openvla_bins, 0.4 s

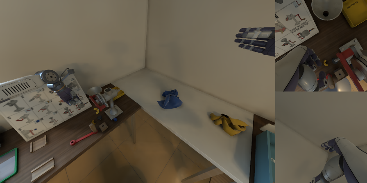R 356 -194 305, -79 -38 48, 62 -47 63, 96, tips 15 -12 123, 21 106 124, 4 106 125, -13 107 122, -28 104 102. L -355 81 585, 65 74 18, 43 -16 -89, 7, tips 18 -31 107, 18 -62 108, 7 -44 74, -10 -40 66, -21 -39 60. Head -2 40. Camera 620, 0 -77 -64

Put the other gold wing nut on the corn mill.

128 128 128 128 128 128 255 128 128 128 128 128 128 128 128 128 128 128 128 128 128 128 136 161 145 171 141 159 23 128 128 128 128 128 128 128 128 128 128 128 128 128 128 128 128 128
